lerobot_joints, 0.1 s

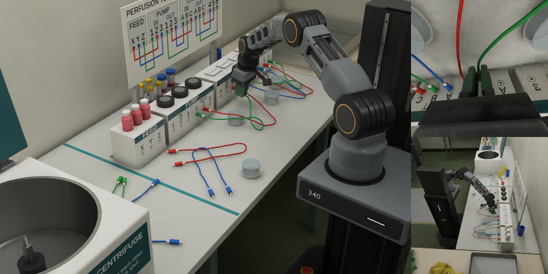R joints 116 58 66 8 47 -37, -189 -564 61, 2 -19 -98, 99 11 0, 10. Torso joints 464. Base. Camera 1169 426 903, -65 -55 -53, -64 77 -2
{"j1.pos": 115.6, "j2.pos": 58.3, "j3.pos": 65.6, "j4.pos": 8.3, "j5.pos": 46.9, "j6.pos": -37.0, "grip.pos": 11, "t1.pos": 464.4, "forward.pos": 0.0, "left.pos": 0.0, "turn_left.pos": 0.0}

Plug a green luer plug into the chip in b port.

{"j1.pos": 115.0, "j2.pos": 60.5, "j3.pos": 62.3, "j4.pos": 8.0, "j5.pos": 47.7, "j6.pos": -36.3, "grip.pos": 0, "t1.pos": 464.5, "forward.pos": 0.0, "left.pos": 0.0, "turn_left.pos": 0.0}
